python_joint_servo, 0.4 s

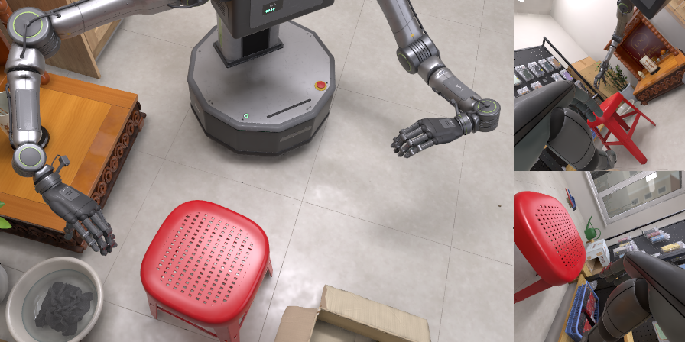R joints -19 87 78 156 -34 -116, 516 -776 527, 55 -21 -81, 66 71 26, 114, tips 18 -13 147, 25 124 148, 5 125 149, -15 125 145, -33 123 122. L joints 35 21 72 -81 98 98, 630 152 475, -2 -64 -77, 23 74 -63, 62, tips 18 -15 148, 25 -96 149, 5 -96 149, -15 -96 145, -33 -98 130. Torso joints 291. Camera 1066 -604 1685, -41 23 -88, 45 89 3
right.servo_j([-0.333, 1.520, 1.366, 2.728, -0.591, -2.028])
right.gripper.move(0.114)
right.move_thumb(0.018, -0.013, 0.147)
right.move_index(0.025, 0.124, 0.148)
right.move_middle(0.005, 0.125, 0.149)
right.move_ring(-0.015, 0.125, 0.145)
right.move_little(-0.033, 0.123, 0.122)
left.servo_j([0.619, 0.359, 1.260, -1.408, 1.719, 1.710])
left.gripper.move(0.062)
left.move_thumb(0.018, -0.015, 0.148)
left.move_index(0.025, -0.096, 0.149)
left.move_middle(0.005, -0.096, 0.149)
left.move_ring(-0.015, -0.096, 0.145)
left.move_little(-0.033, -0.098, 0.130)
torso.move(0.291)

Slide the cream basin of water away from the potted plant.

right.servo_j([-0.329, 1.514, 1.364, 2.719, -0.592, -2.025])
left.servo_j([0.617, 0.356, 1.260, -1.411, 1.719, 1.707])
left.gripper.move(0.063)
left.move_ring(-0.015, -0.097, 0.145)
torso.move(0.248)
